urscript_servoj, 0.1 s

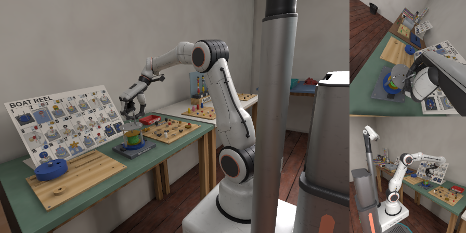R joints 14 17 83 11 99 -128, 612 18 140, 2 6 -100, 23 97 7, 0, tips 24 53 154, 26 78 156, 10 64 89, -15 61 79, -31 59 72. Torso joints 365. Base. Camera -160 533 426, 66 -69 -30, -74 -67 -8
servoj([0.2435, 0.2938, 1.4478, 0.1877, 1.7335, -2.2287])
rq_move(255)
set_thumb([0.024, 0.053, 0.154])
set_index([0.026, 0.078, 0.156])
set_middle([0.010, 0.064, 0.089])
set_ring([-0.015, 0.061, 0.079])
set_little([-0.031, 0.059, 0.072])
set_torso([0.365])
set_base([0.000, 0.000, 0.0000])

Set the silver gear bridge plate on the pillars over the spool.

servoj([0.2454, 0.2934, 1.4584, 0.1932, 1.7252, -2.2331])
set_thumb([0.027, 0.065, 0.148])
set_index([0.028, 0.066, 0.150])
set_ring([-0.014, 0.060, 0.079])
set_little([-0.030, 0.059, 0.073])
